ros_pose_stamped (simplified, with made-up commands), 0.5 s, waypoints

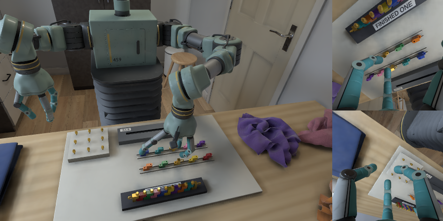R 418 -287 163, 0 0 -100, 1 100 0, 42, tips 0 -36 147, 22 13 147, -22 13 147. L 580 93 86, 0 0 -100, 0 -100 0, 86, tips 0 111 126, 18 -10 147, -18 -10 147. Base. Camera 987 -84 584, -75 24 -62, 26 96 6
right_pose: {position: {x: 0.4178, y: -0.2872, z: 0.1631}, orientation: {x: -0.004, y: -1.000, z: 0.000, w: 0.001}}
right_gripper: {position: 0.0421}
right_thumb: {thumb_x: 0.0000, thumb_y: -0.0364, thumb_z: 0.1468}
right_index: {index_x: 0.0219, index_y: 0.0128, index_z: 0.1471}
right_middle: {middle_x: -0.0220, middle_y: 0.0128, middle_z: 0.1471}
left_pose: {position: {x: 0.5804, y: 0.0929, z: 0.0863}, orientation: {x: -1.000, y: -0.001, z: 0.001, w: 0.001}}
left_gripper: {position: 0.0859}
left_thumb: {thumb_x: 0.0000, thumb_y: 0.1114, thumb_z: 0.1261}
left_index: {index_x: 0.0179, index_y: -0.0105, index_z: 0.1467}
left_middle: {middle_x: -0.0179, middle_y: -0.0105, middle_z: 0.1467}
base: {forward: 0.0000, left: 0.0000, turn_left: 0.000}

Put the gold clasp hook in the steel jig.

right_pose: {position: {x: 0.4179, y: -0.2873, z: 0.1630}, orientation: {x: -0.004, y: -1.000, z: 0.000, w: 0.001}}
right_gripper: {position: 0.0109}
right_thumb: {thumb_x: 0.0000, thumb_y: -0.0191, thumb_z: 0.1439}
right_index: {index_x: 0.0066, index_y: 0.0035, index_z: 0.1422}
right_middle: {middle_x: -0.0066, middle_y: 0.0035, middle_z: 0.1422}
left_pose: {position: {x: 0.5804, y: 0.0928, z: 0.0863}, orientation: {x: -1.000, y: 0.000, z: 0.001, w: 0.000}}
left_gripper: {position: 0.0861}
left_thumb: {thumb_x: 0.0000, thumb_y: 0.1126, thumb_z: 0.1254}
left_index: {index_x: 0.0178, index_y: -0.0103, index_z: 0.1466}
left_middle: {middle_x: -0.0178, middle_y: -0.0103, middle_z: 0.1466}
base: {forward: 0.0001, left: 0.0000, turn_left: 0.000}
